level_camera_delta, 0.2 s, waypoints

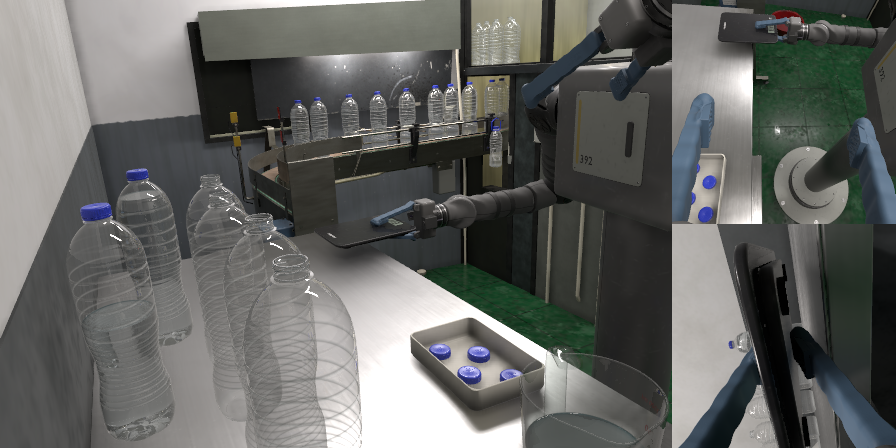R 75 396 1246, -93 0 -37, 0 100 0, 13. L 324 54 717, -21 57 80, 97 2 24, 124. Camera 437, -2 29 96, 100 8 0

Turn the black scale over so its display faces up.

R500517500500500500488 L500500500
